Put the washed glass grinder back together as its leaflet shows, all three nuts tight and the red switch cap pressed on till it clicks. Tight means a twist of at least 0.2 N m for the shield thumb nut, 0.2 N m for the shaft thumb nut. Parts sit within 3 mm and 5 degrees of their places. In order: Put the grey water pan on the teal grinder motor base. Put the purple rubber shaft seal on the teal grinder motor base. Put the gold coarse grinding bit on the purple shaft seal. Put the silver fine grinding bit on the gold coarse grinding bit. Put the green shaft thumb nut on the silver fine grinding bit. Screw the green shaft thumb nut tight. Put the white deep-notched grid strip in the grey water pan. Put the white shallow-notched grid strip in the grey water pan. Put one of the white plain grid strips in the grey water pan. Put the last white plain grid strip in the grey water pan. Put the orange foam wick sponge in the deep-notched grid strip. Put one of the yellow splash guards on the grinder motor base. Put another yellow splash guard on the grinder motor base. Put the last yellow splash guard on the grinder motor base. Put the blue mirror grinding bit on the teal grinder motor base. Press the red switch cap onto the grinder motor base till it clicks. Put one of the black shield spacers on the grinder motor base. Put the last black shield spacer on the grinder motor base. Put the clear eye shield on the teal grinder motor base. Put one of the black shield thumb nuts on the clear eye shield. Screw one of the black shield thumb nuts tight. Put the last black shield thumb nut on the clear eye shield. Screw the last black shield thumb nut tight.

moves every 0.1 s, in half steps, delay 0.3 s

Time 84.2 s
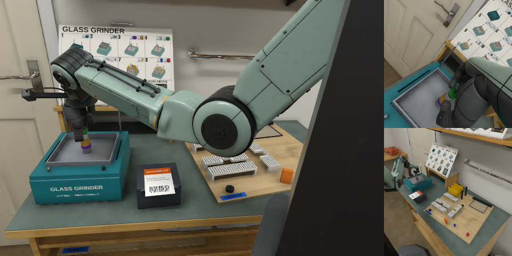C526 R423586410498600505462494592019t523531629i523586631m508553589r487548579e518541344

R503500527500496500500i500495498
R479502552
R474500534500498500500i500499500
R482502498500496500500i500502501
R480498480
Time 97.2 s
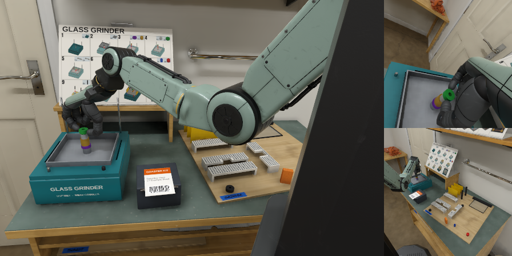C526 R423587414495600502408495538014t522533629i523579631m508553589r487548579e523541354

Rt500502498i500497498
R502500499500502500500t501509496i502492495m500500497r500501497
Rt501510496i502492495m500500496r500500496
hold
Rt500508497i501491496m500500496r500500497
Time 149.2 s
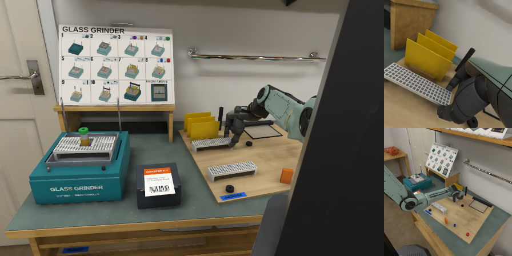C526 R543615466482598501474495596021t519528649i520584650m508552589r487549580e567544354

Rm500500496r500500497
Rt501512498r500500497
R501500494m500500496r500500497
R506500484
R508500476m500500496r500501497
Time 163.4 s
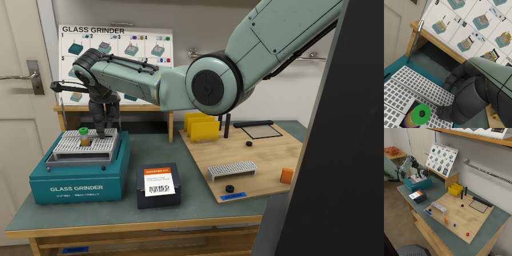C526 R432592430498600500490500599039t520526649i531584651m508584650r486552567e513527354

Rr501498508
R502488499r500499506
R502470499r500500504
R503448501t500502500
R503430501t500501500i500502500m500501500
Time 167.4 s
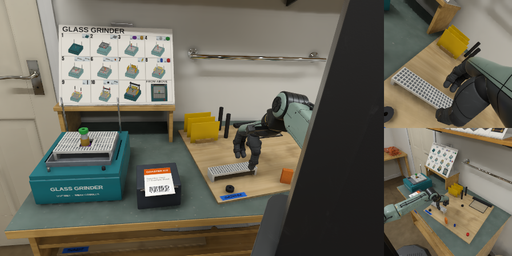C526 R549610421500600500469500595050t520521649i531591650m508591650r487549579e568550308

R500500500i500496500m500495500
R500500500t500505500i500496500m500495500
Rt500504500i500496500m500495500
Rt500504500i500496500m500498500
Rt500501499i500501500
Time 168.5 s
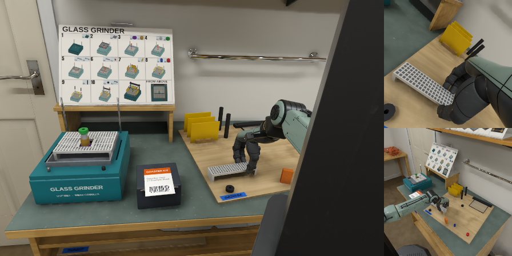C526 R549615421500600500469500595035t520530649i531584650m508584650r487549577e568550308

R500488500r500501497
R500472500
R497452499r500501497
R492432498
R478416495500502500500r500501497
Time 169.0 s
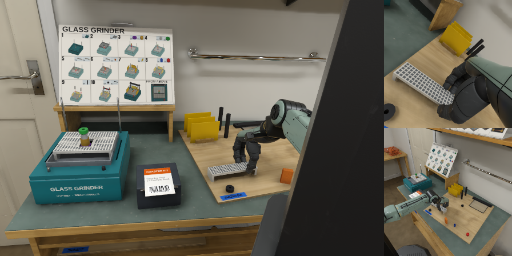C526 R549613421500600500469500595035t520530649i530584650m508584650r487549572e568550308

R458410492
R435420488498504501500
R412440484498504501500r500501499
R401462481498504501500
R399478481
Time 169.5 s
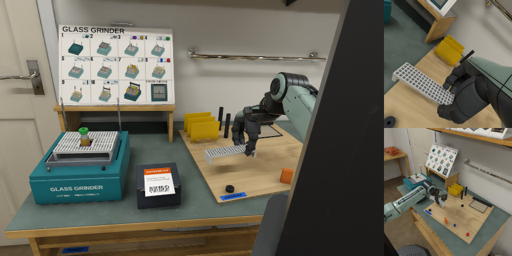C526 R542592420500600501471499596035t520530649i530584650m508583650r487551568e570550309

R399484481498502501500
R396486480498504501500
R392486478501504502500
R389484477501504502500
R386484477498504501500
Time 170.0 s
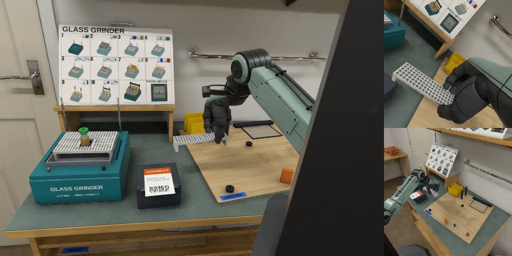C526 R518584415501600500474500597035t520530649i530584650m508583650r487552568e570550315

R385484478498504501500
R385484478499504503500
R386484477499504503500
R387484479498504501500
R387484479498504501500
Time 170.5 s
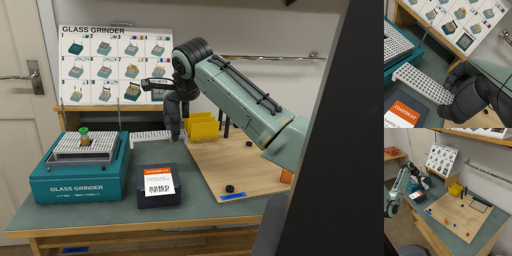C526 R483579408501600501480499598035t520530649i530584650m508583650r487552568e556549329

R386486477498504501500
R389496477501504502500
R397510479501504502500
R422534484
R450550490
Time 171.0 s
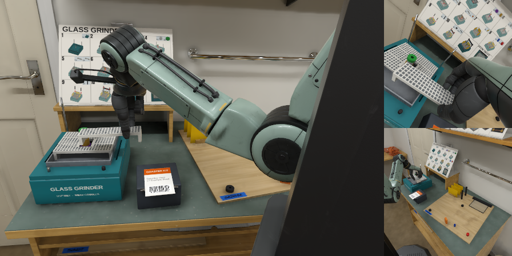C526 R452576401501600500484500599035t520530649i530584650m508583650r487552568e532542336

R478550495499500503500
R494540499
R503522501
R503508501
hold
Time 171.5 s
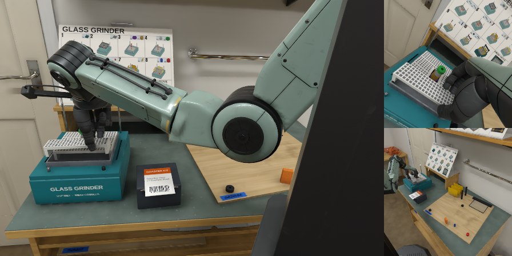C526 R436586398501600501486500599035t520530649i530584650m508583650r487552567e524538337

hold
hold
R501500502
R502502503499500503500
R502502506498500504500
R502502506
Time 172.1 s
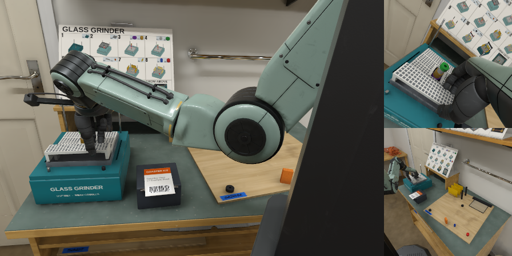C526 R436588398500600501486499599035t520530649i530584650m508583650r487552567e524539337

R501506504
R500508500
R500508500
R502508499
R502510499
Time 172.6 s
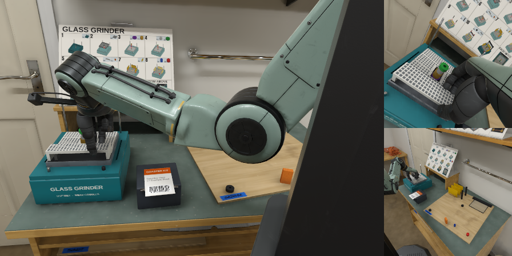C526 R436589399498600499486500599035t520530649i530584650m508583650r487552567e525539337

R500510500
hold
hold
Rt500517496i500492499m500492498
Rt500508498i500496499m500496499
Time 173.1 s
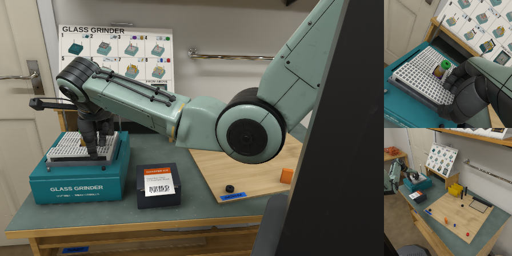C526 R436592399498600500486500599035t520530649i530584650m508583650r487552567e525539337

Rt500499500i499500500m500499500
Ri499501500m500501500
Ri500501500
Rt500501500i500501500m500502500
Rt500499500i500502500m500502500
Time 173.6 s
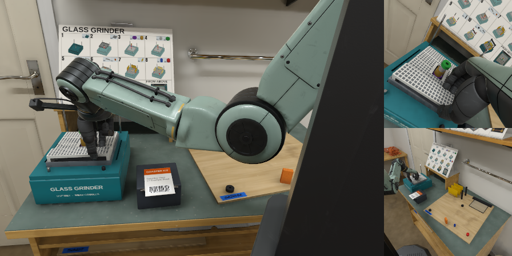C526 R436592399498600500486500599037t520528649i530584650m508584650r487552567e525539337

Rt500496500i500504500m500505500
Ri500503500
Rt500498500i500501500m500502500
Ri500499500
R503490501
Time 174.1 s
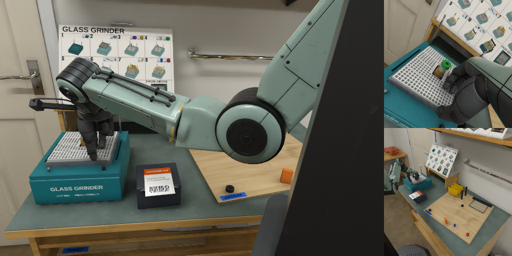C526 R436592399498600500486500599043t520525649i530588650m508588650r487552567e525539337

R507472500
R524462501500494500500t500499500r500498505
R547460502500488500500t500501500r500497509
R575470505500482500500r500497511
R599484509500478500500t500506499i500498500m500498500r500499507
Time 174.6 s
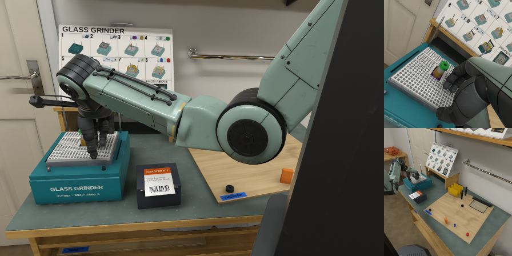C526 R437588399498600500485500599045t520524649i530588650m508589650r487552568e527540337

R612498510500474500500t500502500i501499500r500500504
R616506509499472498500t500503500i500499500m500499500
R618510508499472498500t500507499i500496499m500497499r500500498
R616512509500472500500t500499500i500499500m500499500r500500501
R614510509502474499500r500500501
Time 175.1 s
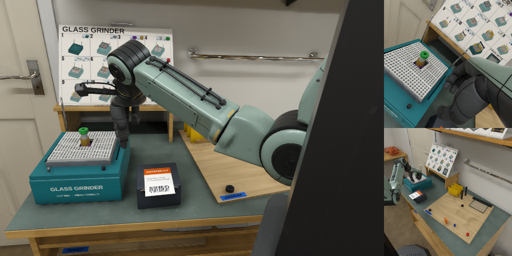C526 R462583401498600500465500594040t520528649i531586650m508587650r487548579e551548330

R608510508502474499500r500500501
R604510508500476500500
R598510507499478498500
R594508508501478497500
R589508508501478497500
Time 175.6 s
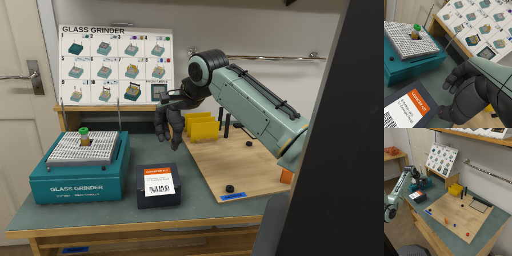C526 R490585404498600500444499583039t520527649i531585650m508586650r487548580e568550320

R589510508501478497500
R589508508501478497500
R588508506501480497500
R588510506501480497500
R591510507499478498500
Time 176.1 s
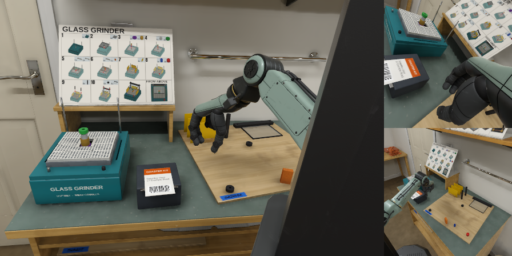C526 R519587406498600500426499567040t520527649i531585650m508586650r487548580e570550310

R596510508498478497500
R599510509499476496500
R605510510498474497500
R609512509498474497500
R612516510498474497500
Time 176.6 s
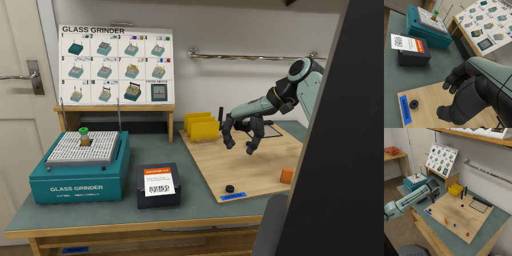C526 R545590408498600500413498550040t520527649i531585650m508586650r487548580e567550314

R605524510498474497500
R587532507498478497500
R565538505499484496500
R538538503498492494500
R516534502498496497500
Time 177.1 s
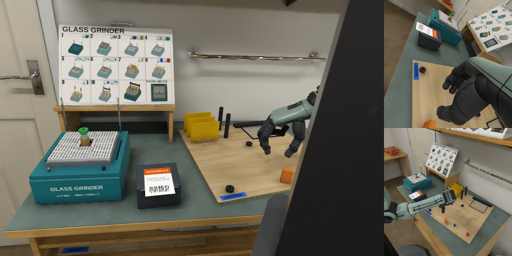C526 R574595411498600501404498527040t520527649i531585650m508586650r487548580e573549330

R503518501
R500504500
R500500500
R500500500499500498500
hold
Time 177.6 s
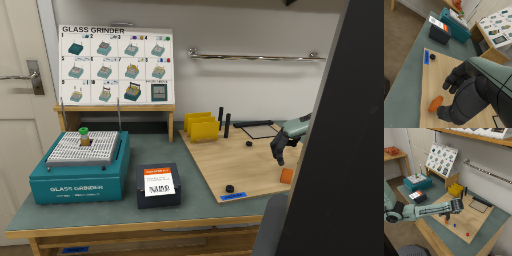C526 R581602411499600500402499521040t520527649i531585650m508586650r487548580e575549333

R500506500
R498522501
R497536499499502498500
R497540499
R500532500t500503500i500498500m500498500
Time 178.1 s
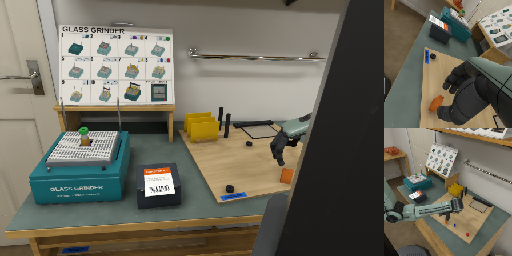C526 R582604411500600500402500521040t520527649i531585650m508586650r487548580e575549333

R500516500t500505500i500495500m500495500
Rt500505500
R500498500t500504500i500495500m500495500
Rt500504500i500495500m500495500
Rt500504500i500495500m500495500
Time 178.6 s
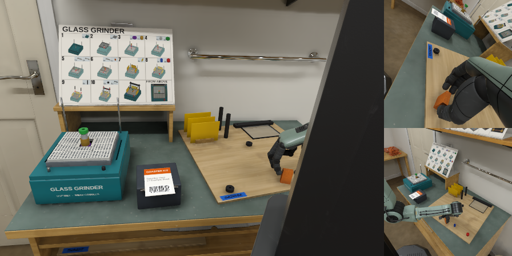C526 R581611411501600499402501522033t520530649i531582650m508583650r487548580e574549333

Rt499500500i500499500m500499500
Rt500504499i500499499m500499499r500500499
Rt500509498i499498499m500498499r500500496
hold
Rt501508498i499496499m500496499r500500496
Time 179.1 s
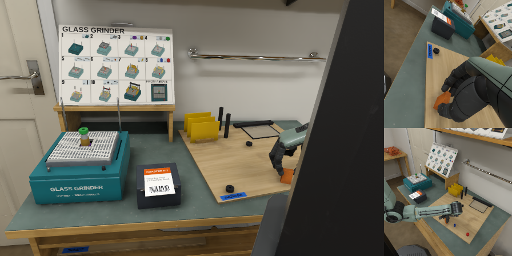C526 R581611411501600499402501522028t520531649i531578650m508579650r487548580e574549333

Rr500500497
Rr500500497
R500496500r500501497
R500478500
R498458501r500501497
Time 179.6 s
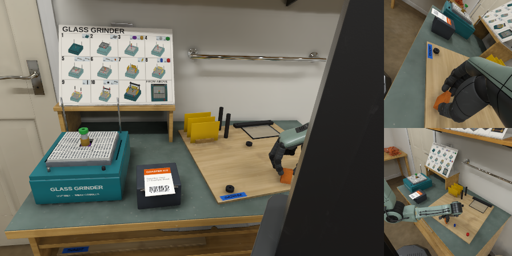C526 R581611411501600500402501522026t520534648i530578650m508579650r487548574e574549333

R492438503500498500500
R479424509r500501497
R456414517500496500500
R433418525498494501500
R412436534498494501500r500501499
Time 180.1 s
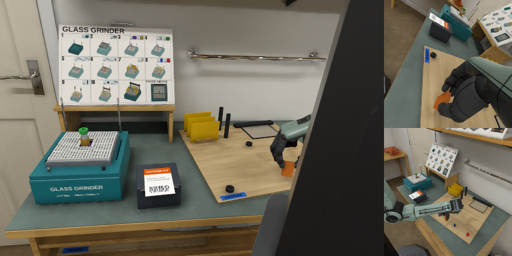C526 R580600412501600500402501521026t520533648i530578650m508579650r487550570e574549333

R398456541499494503500
R392472543501494502500
R388482541501494502500
R384486538499494503500
R383488534499494503500
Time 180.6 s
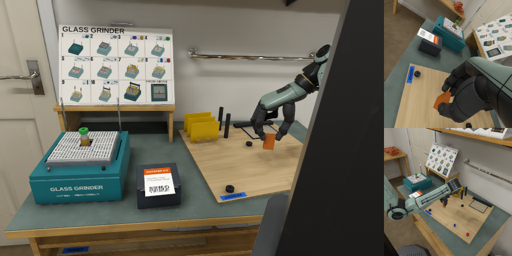C526 R558582420501600500401501516026t520533648i530578650m508579650r487551568e571548341

R383488530502494503500
R380488525502494503500
R381488519502494503500
R380486515502494503500
R380486510501492502500
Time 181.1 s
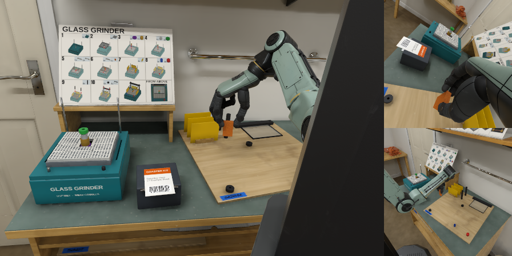C526 R526578429501600500400501510026t520533648i530578650m508579650r487551568e564545351

R377488507501492502500
R379488501502494503500
R379488494502494503500
R380488489501492502500
R379486484501492502500
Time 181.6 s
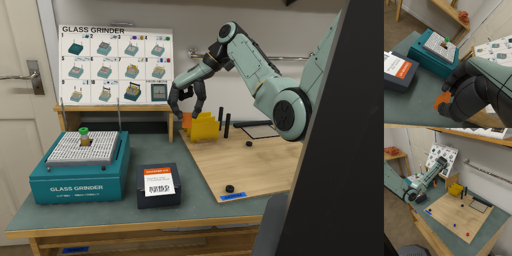C526 R492575432501600500400501503026t520534648i530578650m508579650r487551568e551540360

R380488481502494503500
R381488476502494503500
R382488470501494502500
R384492469501494502500
R384504469501492502500
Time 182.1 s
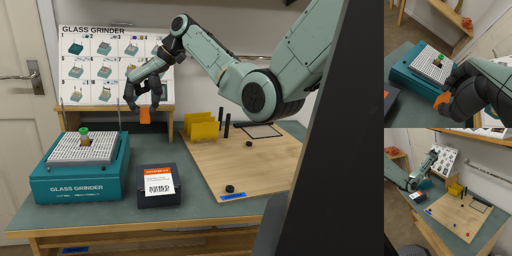C526 R459571428501600501400501496026t520534648i530578650m508579650r487551568e535533366

R392518471501494502500
R415536477502496503500
R443548483502496503500
R472548490
R492540498
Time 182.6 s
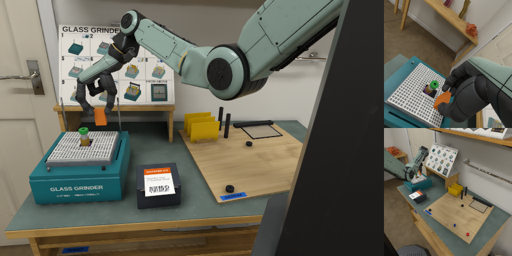C526 R428573420501600501400501490026t520534648i530578650m508579650r487551568e518523368

R500522500
hold
hold
hold
R500502500498498501500
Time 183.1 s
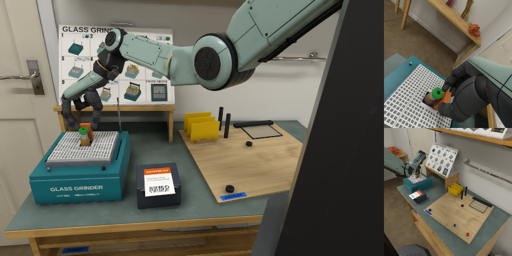C526 R423582418500600502401500489026t520533648i530578650m508579650r487551568e515521368

R500504500
R500506500498498501500
R500508500t499507498i500496499m499495498
R500510500
R500510500
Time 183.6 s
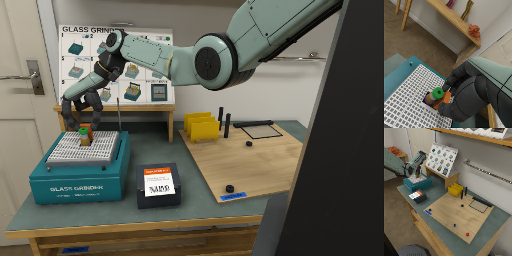C526 R422583418499600501401499488026t520533648i530578650m508579650r487551568e515521368

R500510500
R500510500
R502510499
R500510500
R500510500
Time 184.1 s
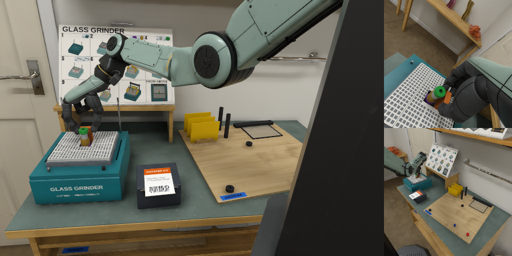C526 R422585418499600501401499487025t519533648i531577650m508578649r487551568e515520369

R500510500
R500510500
R500510500
R500510500
R500510500
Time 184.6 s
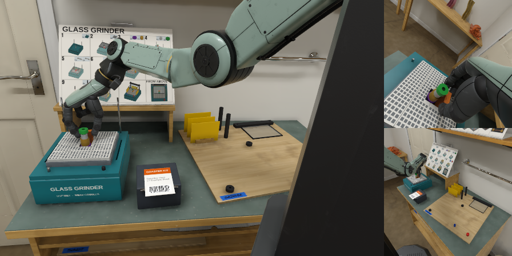C526 R422589418499600500401499487025t519533648i531577650m508578649r487551568e515520369

hold
Rt501507499
R502500499
hold
Rm500496499
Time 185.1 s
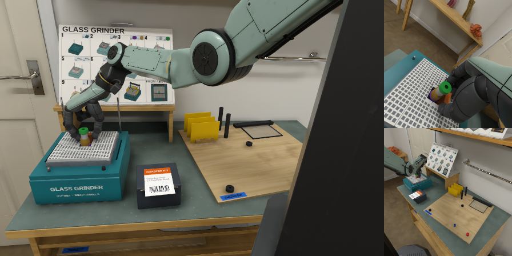C526 R422591418499600500401499487025t519533648i531577650m508578649r487551568e514519369

Rt500503500i500499500m500498500
Rt499500500i500501500m500501500
Rt500499500
Ri500501500
Rt500499500i500501500m500501500
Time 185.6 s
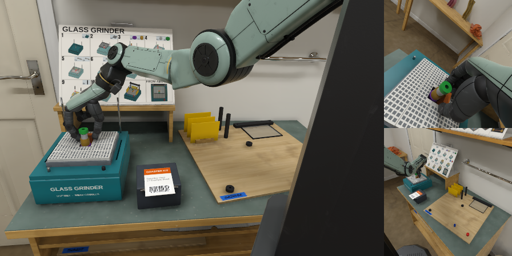C526 R422591418499600501401499487026t520533649i531577650m508578650r487551568e515520369

Rt500498500i500502500m500502500
Rt500496500i500504500m500505500
Ri500504500m500504500r500499502
Ri500504500r500498506
Rr500499506
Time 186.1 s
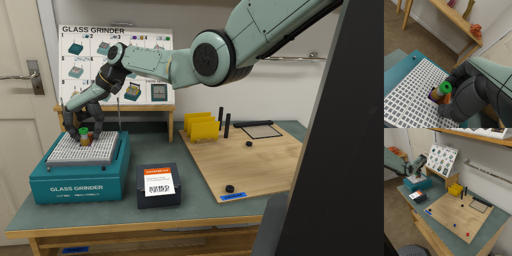C526 R422591418499600501401499487030t519531649i531580650m508581650r487551568e515520369

R500488500r500499507
R500470500r500499506
R509450499500502500500r500499505
R522434500500506500500t500501500m501500500
R537436502502512499500t500505500i500497500m501496500
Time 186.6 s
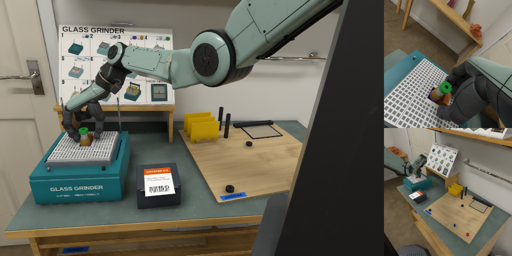C526 R422590418499600501401499487037t519528649i531584650m508584650r487550574e515520369

R553448503500518500500i500493500m500495500r500500501
R563456504500522500500t500505500i500491500m500495500
R578466506500526500500t500505500i500496500m500495500
R592476509500530500500t500504500i500496500m500495500
R603482511502534499500t500500499i499500500m500499500
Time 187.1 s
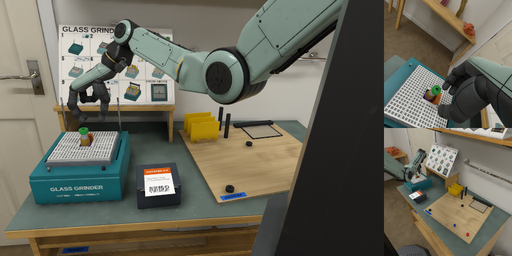C526 R432573419498600502400498499029t519532649i531580650m508580650r487549580e525530363

R611484515502538499500t500504499i499497500m500498499r500500498
R615484525501540502500t500501500i500499500m500499500r500499500
R613484533501540502500m500499500r500499500
R608484544500542500500t500503499i500498499m500497499r500500499
R604484551500544500500t500500501i500501500m500499500r500501500
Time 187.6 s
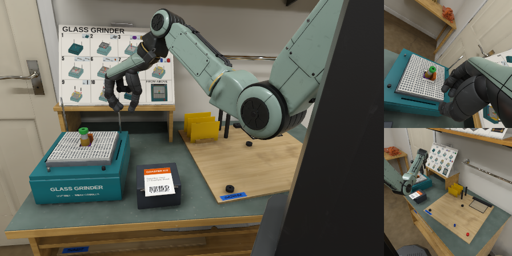C526 R459567422497600504405496530019t520537648i530575650m508576649r487549579e543542352

R600484561503542501500t500502500i500499500
R596484569503542501500t500504499i500498500m500499500r500500498
R590484575501542502500t500499500i500501500m500501500r500500501
R584484583501542502500t500498500i500501500
R577484588503540501500
